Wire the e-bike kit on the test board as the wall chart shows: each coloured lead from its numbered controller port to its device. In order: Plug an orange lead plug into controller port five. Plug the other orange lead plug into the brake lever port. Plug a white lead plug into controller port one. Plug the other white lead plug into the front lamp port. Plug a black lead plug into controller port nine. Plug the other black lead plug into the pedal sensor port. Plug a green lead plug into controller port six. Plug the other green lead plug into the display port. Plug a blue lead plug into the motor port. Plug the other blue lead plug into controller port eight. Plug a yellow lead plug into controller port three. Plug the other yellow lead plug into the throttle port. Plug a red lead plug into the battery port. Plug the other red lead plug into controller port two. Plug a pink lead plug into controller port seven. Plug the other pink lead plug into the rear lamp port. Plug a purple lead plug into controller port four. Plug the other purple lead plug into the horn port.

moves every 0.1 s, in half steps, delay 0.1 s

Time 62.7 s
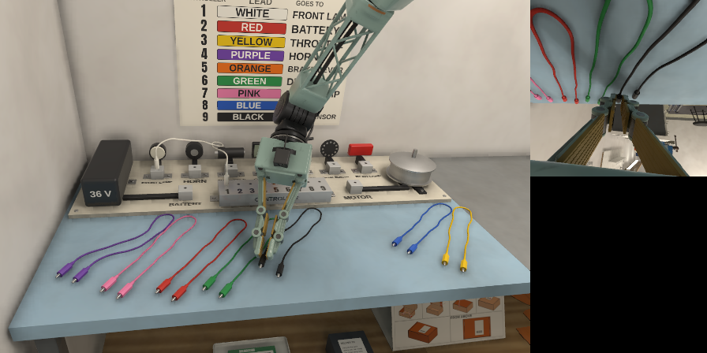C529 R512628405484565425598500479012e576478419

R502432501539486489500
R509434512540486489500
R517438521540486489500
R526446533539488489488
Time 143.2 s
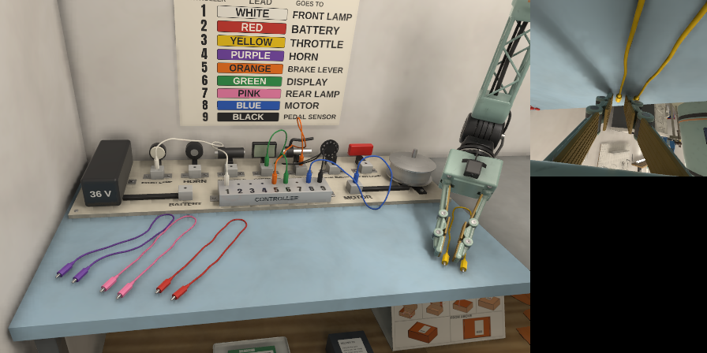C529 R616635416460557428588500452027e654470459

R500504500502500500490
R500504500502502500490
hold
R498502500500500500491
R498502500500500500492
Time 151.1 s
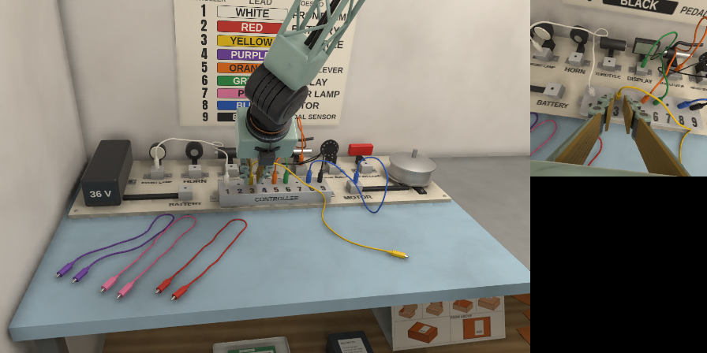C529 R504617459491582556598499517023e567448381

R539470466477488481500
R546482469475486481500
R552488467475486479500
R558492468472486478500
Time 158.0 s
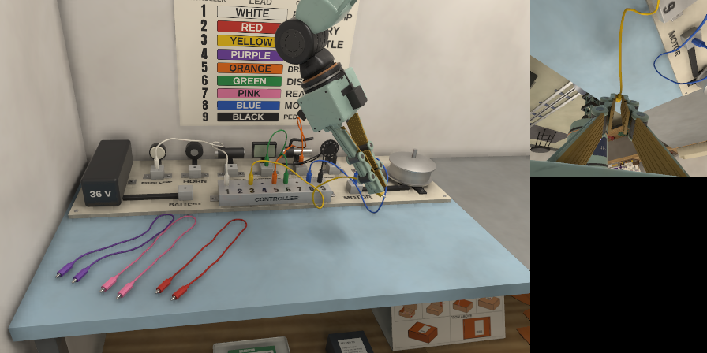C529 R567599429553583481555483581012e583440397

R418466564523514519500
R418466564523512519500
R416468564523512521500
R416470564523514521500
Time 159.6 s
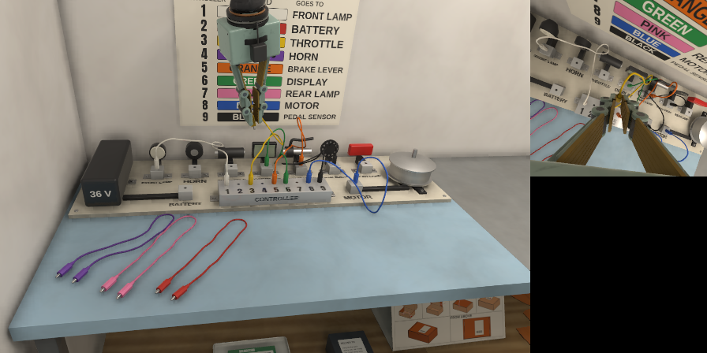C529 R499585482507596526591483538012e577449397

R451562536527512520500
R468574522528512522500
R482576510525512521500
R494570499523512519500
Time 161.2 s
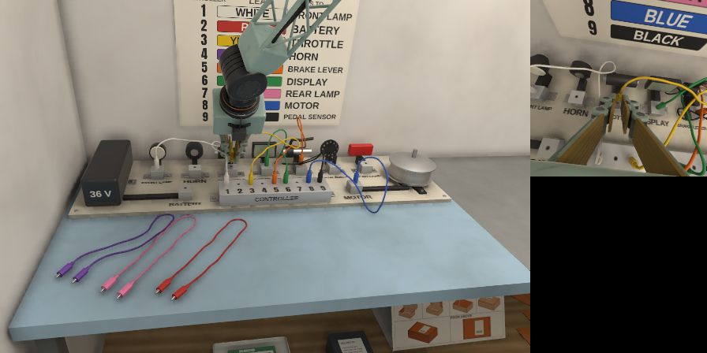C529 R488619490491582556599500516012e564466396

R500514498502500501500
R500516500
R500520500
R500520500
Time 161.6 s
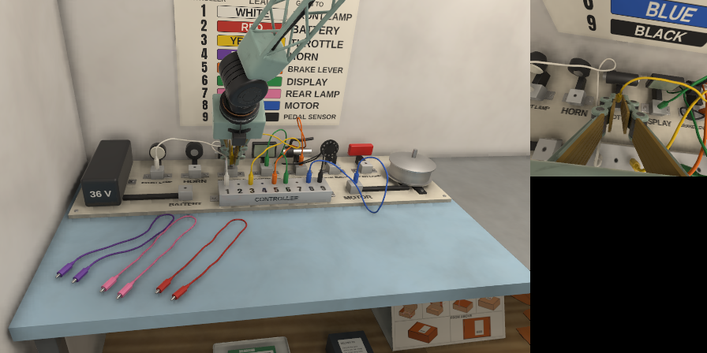C529 R488622490491581558599500515012e564468396

R500524500
hold
hold
R502504500
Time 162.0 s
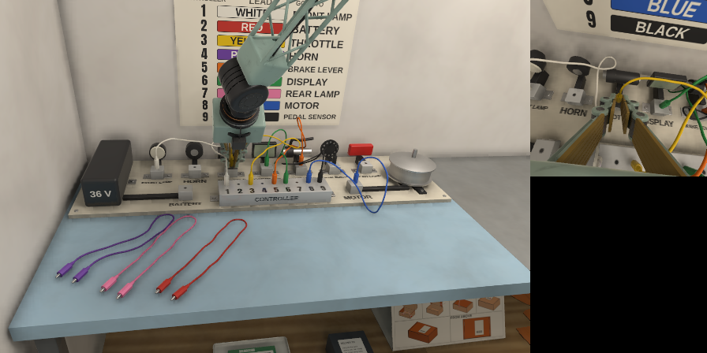C529 R488624490491581558599500515012e563469396

R502496500
hold
hold
hold
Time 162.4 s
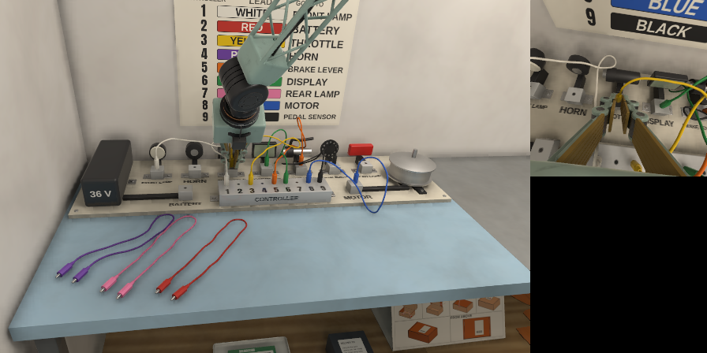C529 R488624490491582557599500516011e563469397

R500496500500500498510
R500498500498500499509
hold
hold
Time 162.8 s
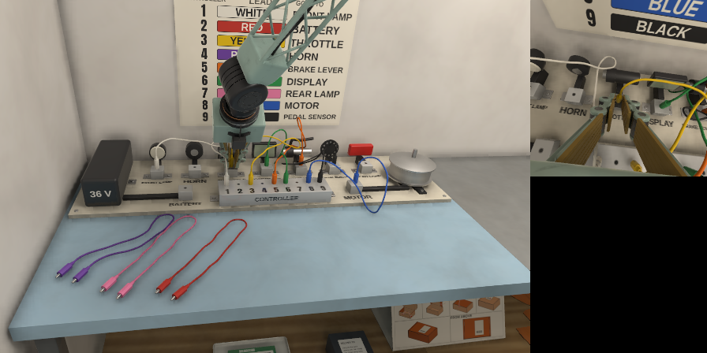C529 R488623490491581557599500516021e563469396

hold
hold
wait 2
R503488493
R503474485498500500506
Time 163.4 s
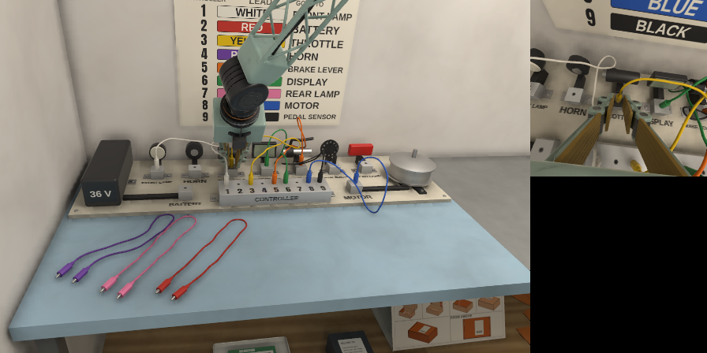C529 R488623490491582557599500516021e564468396

R504448474492504500500
R505432468482506502500
R506428466474508502500
R507434468472508502500
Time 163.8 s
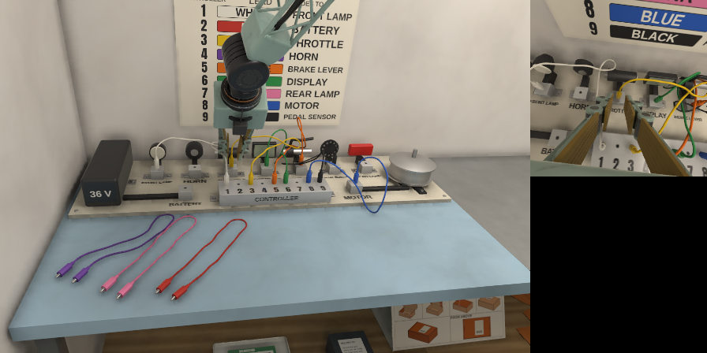C529 R489611484491586550599503513027e568457394

R502442465470508503500
R500436455466508504500
R497432441462510503500
R486446421460510503500
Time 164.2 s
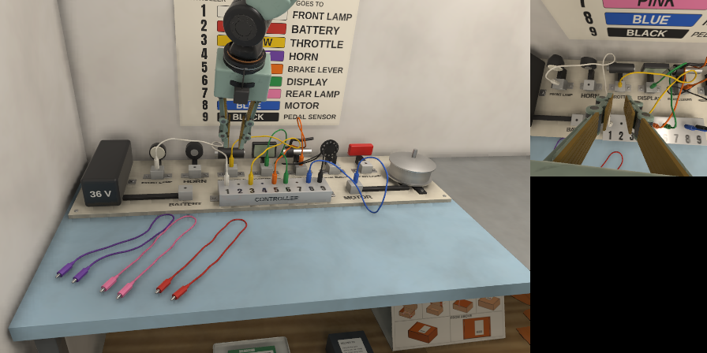C529 R490599477491593535600507506027e573450393

R476464405458510504500
R472486396456510506500
R469502392456510506500
R467516391456510506500
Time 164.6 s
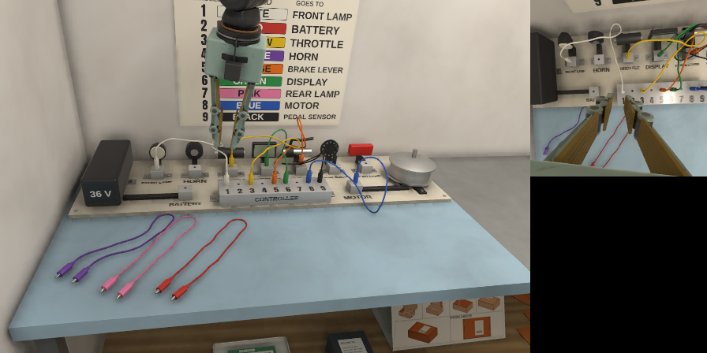C529 R485593455489599507599511495027e575446392

R465522391456510506500
R467526393454510506500
R469530394454510506500
R468530395455510508500
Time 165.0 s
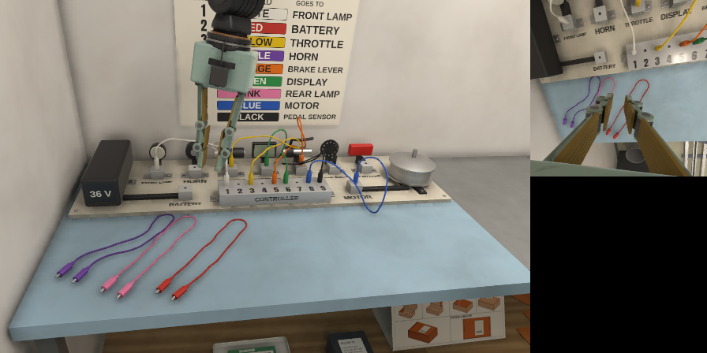C529 R479597436486598485598512485027e573449392

R468532395455510508500
R469530392457510508500
R469532392457512508500
R469530394455512508500
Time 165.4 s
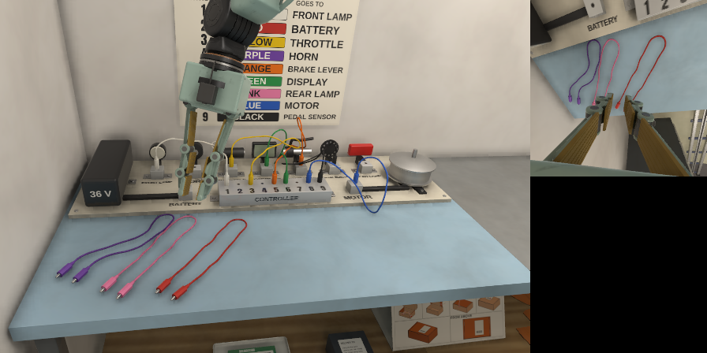C529 R471604411480589458596510474027e567459394

R470534398455512508500
R472542406455510508500
R476548413457510508500
R482556440457512508500
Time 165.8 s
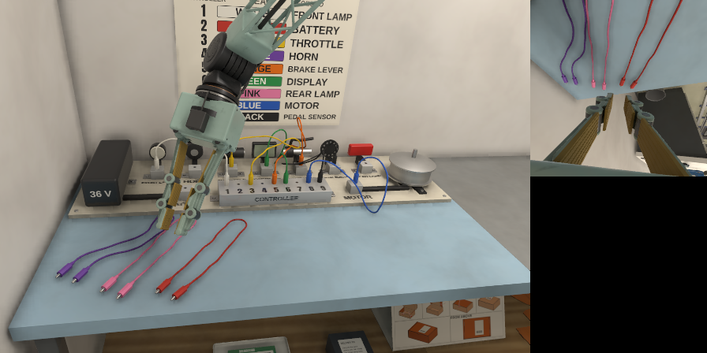C529 R466612392473573438593505464027e562471396

R490562465461512507500
R497554488469508507500
R500538498481506506500
R502518500
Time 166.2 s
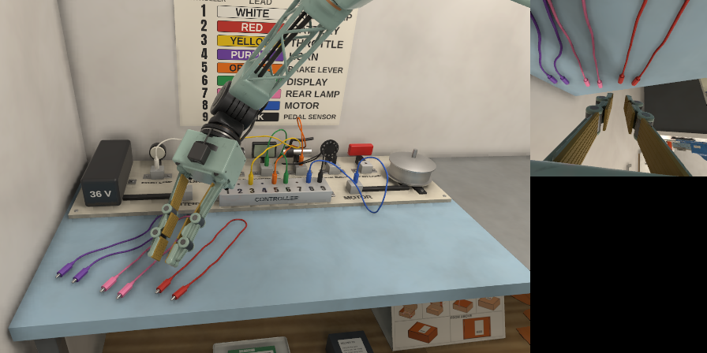C529 R465623388467559426591500459027e560488403

hold
hold
hold
R498512500
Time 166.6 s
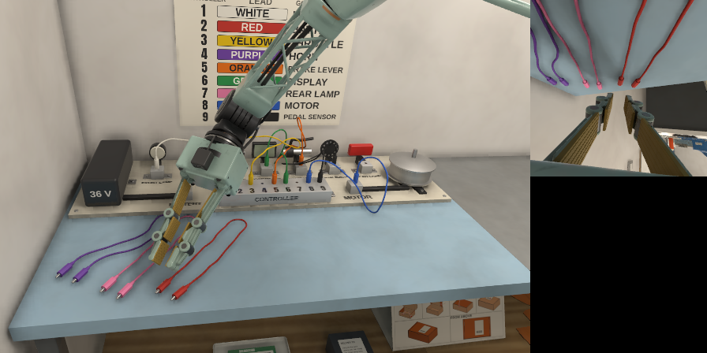C529 R465624388466558426591500458027e560489404

R500524498500502500500
R500538498498504500500
R500540498498506500500
R500540500500506500500
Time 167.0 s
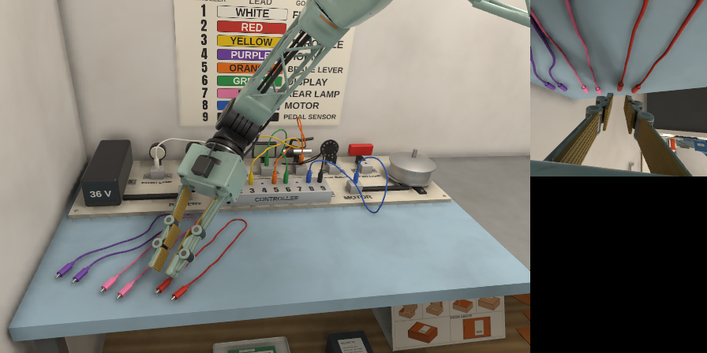C529 R465630387464557426590500456027e559493405

R500530498
R500518500
R500512500502502500500
hold
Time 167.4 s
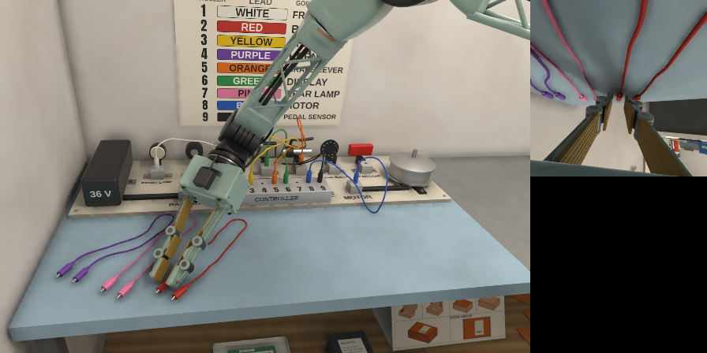C529 R464634387463557427589500455027e558496405

hold
hold
R500502500500500500490
R500502500500500500490
R500502500500500500490
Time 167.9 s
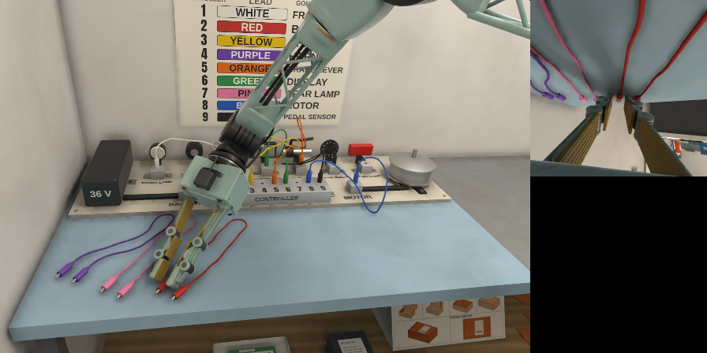C529 R465635387462557427589500454027e558496405

hold
R500502500500500500484
hold
hold
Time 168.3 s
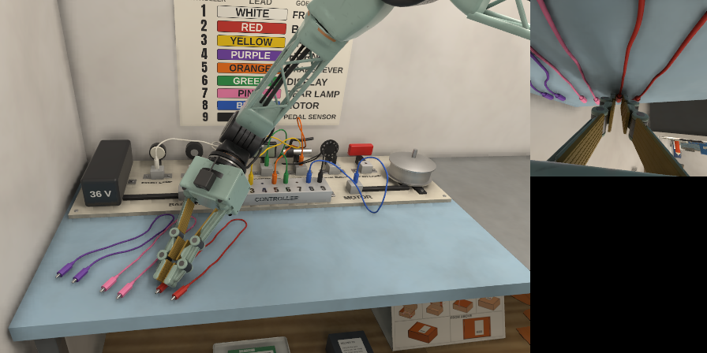C529 R465635387462557427589500454012e558496405

hold
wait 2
R500488500504500499500
R498474500508498498500
R498450499518494498500
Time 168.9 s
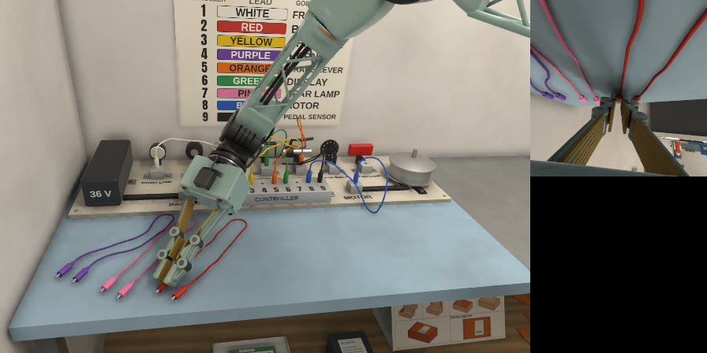C529 R465634387462558428589501454011e558495405

R498434499530490495500
R499424502537488491500
R499420515541486491500
R495428534541486491500
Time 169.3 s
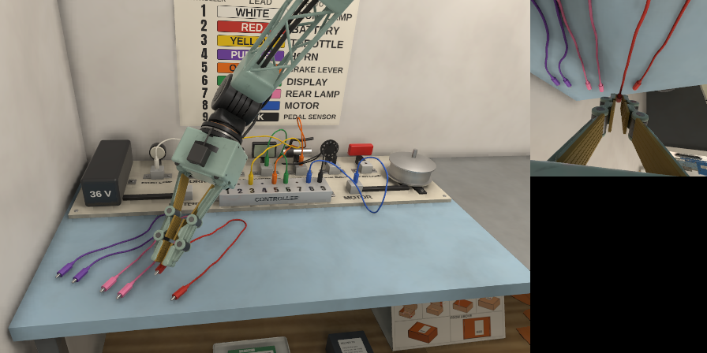C529 R464620388467572438591507460011e560477397

R497436548541486491500
R496452563541486491500
R494462573541486491500
R496472581543488492500
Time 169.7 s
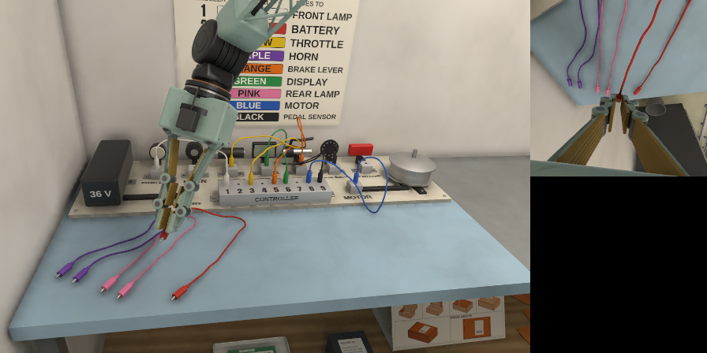C529 R464609398477587457595511471011e562461389

R495476583543488492500
R497478583544490494500
R497480583544490494500
R498480582546488494500
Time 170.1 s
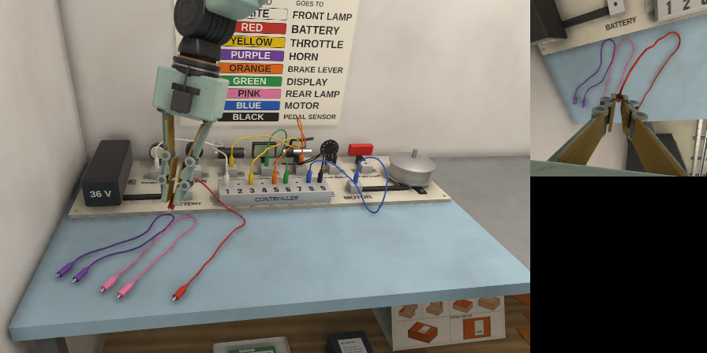C529 R463604415483596480598513483011e563457384

R497480583545488492500
R495486583545488492500
R493492586545490492500
R493500586546490494500
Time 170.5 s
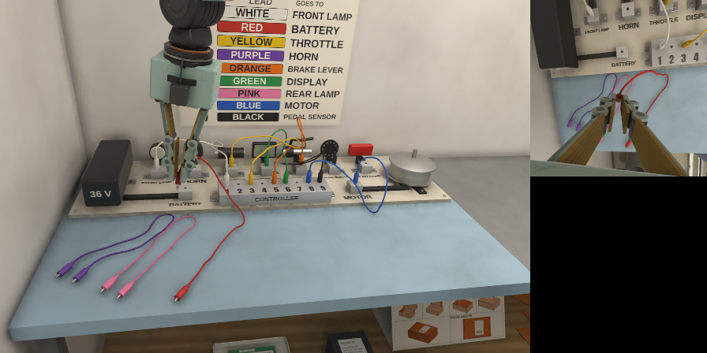C529 R463600432488599505599512496011e562455381

R491504584546488494500
R490516580546488496500
R490526574546488496500
R491540560546488496500
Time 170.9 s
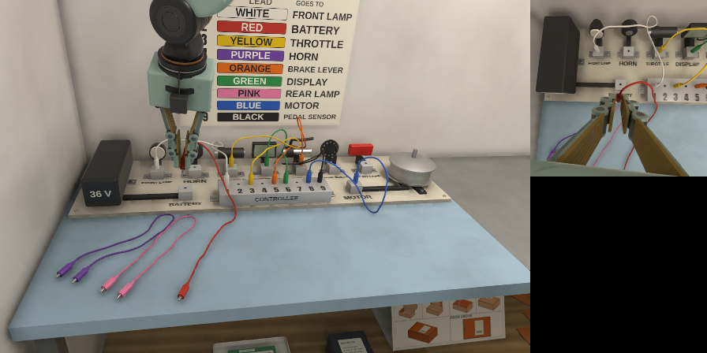C529 R462602449491595531600507506011e559458378

R491548543544490494500
R493554522536492496500
R496558509528494498500
R499550502
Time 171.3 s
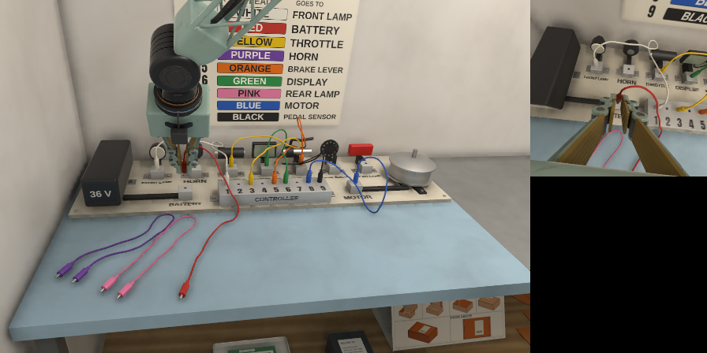C529 R460612456492585552599501514011e553466375

R500536500508498500500
R500518500
hold
hold
